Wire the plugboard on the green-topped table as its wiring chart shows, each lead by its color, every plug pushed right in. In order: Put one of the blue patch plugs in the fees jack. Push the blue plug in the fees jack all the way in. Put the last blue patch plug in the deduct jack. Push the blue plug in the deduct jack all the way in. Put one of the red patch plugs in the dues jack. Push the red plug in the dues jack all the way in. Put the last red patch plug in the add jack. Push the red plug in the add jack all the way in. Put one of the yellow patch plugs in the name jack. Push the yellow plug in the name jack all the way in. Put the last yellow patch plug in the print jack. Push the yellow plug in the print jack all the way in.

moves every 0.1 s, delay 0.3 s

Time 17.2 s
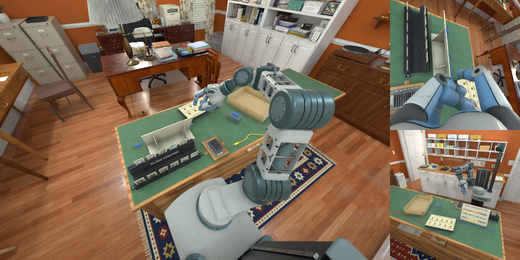C550 R500612386434573519523496597000t500519632i518500658m500481597r482500658e560555310 E470550

R438510515503494491500e464509531
R439510515504495491500e461510529
R438510514505496491500
R438510513505496491500
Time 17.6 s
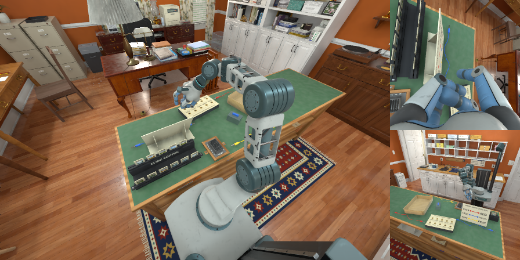C550 R475615393443581513512492599000t500519632i518500658m500481597r482500658e547557324 E470550

R438510512505496491500
R439511512506497492500
R443510510506497493500
R451509508506498494500
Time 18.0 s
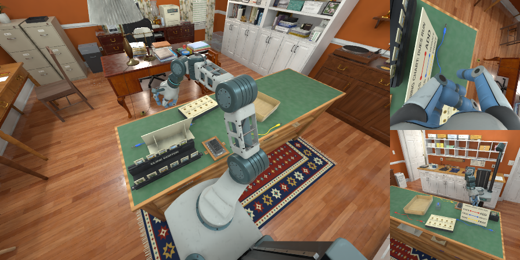C550 R449619399453587514503486599000t500519632i518500658m500481597r482500658e529561336 E470550

R461508508505498496500
R472506506504499497500
R484504504
R493502502
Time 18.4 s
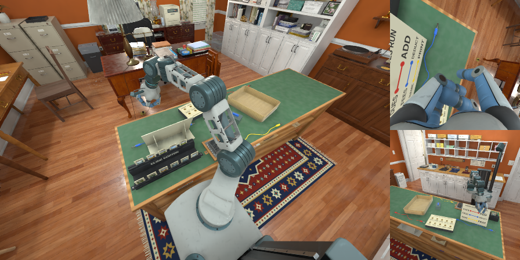C550 R425623403461590519497478598000t500519632i518500658m500481597r482500658e506567344 E470550

R499501501501500500500
hold
hold
R497508497497504500500
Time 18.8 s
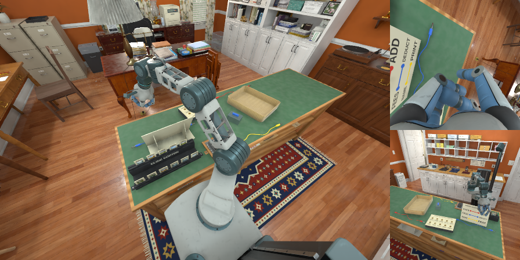C550 R421624404463591520496476597000t500519632i518500658m500481597r482500658e501569345 E470550

R494514495494508500500
R490522492491513500500
R487526489489517500500e486510504
R485532486487522500500
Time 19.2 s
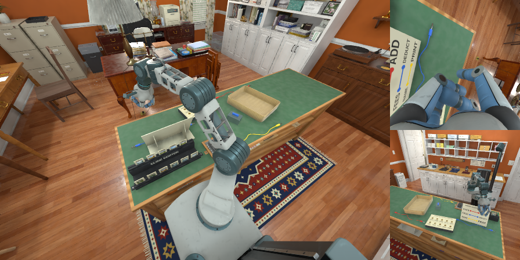C550 R420626403464591520499479598000t500519632i518500658m500481597r482500658e500569345 E470550

R482536484485525499500
R481539483485526499500
R481540483485526498500
R482539482486527498500
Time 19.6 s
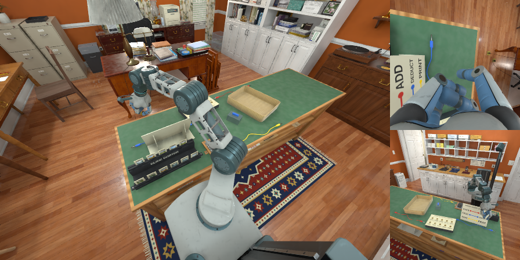C550 R415637398468594513526495597000t500519632i518500658m500481597r482500658e494573347 E470550

R483539482486527497500
R486539479486527497500
R490539477486526496500
R496536475488521495500e486512502
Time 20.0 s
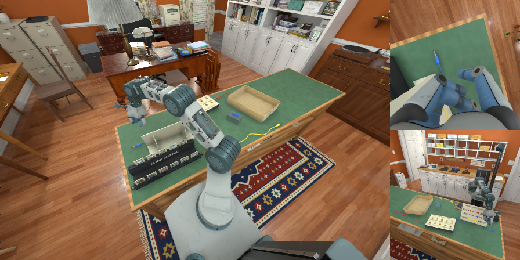C550 R407653391474597504560513579000t500519632i518500658m500481597r482500658e484578349 E470550

R502532477490516495500
R504526485494509497500
R502520493497504499500
R500512497
